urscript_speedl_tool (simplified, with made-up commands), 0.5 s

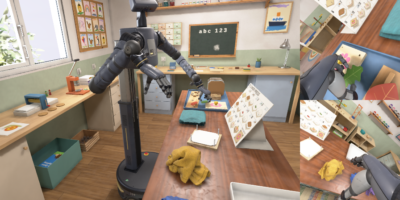R 21 258 808, 0 100 0, 92 0 -40, 96, tips 15 -12 123, 21 106 124, 4 106 125, -13 107 122, -28 104 102. L 450 590 1536, 0 100 1, -74 -1 67, 35, tips 16 -13 110, 16 -80 111, 6 -45 63, -10 -42 56, -22 -42 51. Base. Camera 629, -2 34 94, 100 5 0

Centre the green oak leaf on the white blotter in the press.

right: speedl(in_tool([0.000, -0.007, -0.001, -0.01, 0.00, 0.00]), a=5)
right: rq_move(0)
right: set_thumb([0.000, 0.000, 0.000])
right: set_index([0.000, 0.000, 0.000])
right: set_middle([0.000, 0.000, 0.000])
right: set_ring([0.000, 0.000, 0.000])
right: set_little([0.000, 0.000, 0.000])
left: speedl(in_tool([0.001, 0.004, -0.001, 0.01, 0.00, 0.00]), a=5)
left: rq_move(204)
left: set_thumb([0.000, 0.000, 0.000])
left: set_index([0.000, 0.000, 0.000])
left: set_middle([0.000, 0.000, 0.000])
left: set_ring([0.000, 0.000, 0.000])
left: set_little([0.000, 0.000, 0.000])
set_base([0.001, 0.000, -0.556])
